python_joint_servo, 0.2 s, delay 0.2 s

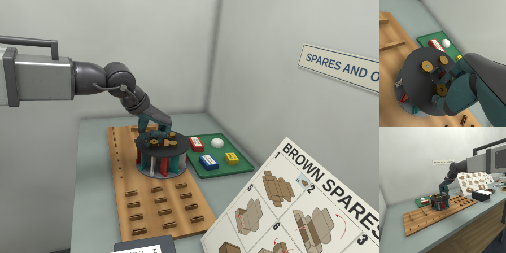R joints 3 85 76 7 -50 -12, 709 0 959, -1 -1 -100, 99 11 -2, 10, tips 15 28 122, 15 69 123, 6 36 86, -9 31 78, -18 32 69. Torso joints 705. Base. Camera 439 -605 1335, 49 76 -43, 86 -50 9
arm.servo_j([0.048, 1.491, 0.076, 0.117, -0.870, -0.206])
arm.gripper.move(0.010)
arm.move_thumb(0.015, 0.028, 0.122)
arm.move_index(0.015, 0.069, 0.123)
arm.move_middle(0.006, 0.036, 0.086)
arm.move_ring(-0.009, 0.031, 0.078)
arm.move_little(-0.018, 0.032, 0.069)
torso.move(0.705)
base.move(0.000, 0.000, 0.000)

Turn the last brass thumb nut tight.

arm.servo_j([0.167, 1.500, 0.144, 0.621, -1.278, -1.294])
arm.gripper.move(0.007)
arm.move_thumb(0.014, 0.028, 0.122)
arm.move_index(0.015, 0.063, 0.123)
arm.move_middle(0.006, 0.037, 0.087)
arm.move_little(-0.018, 0.033, 0.071)
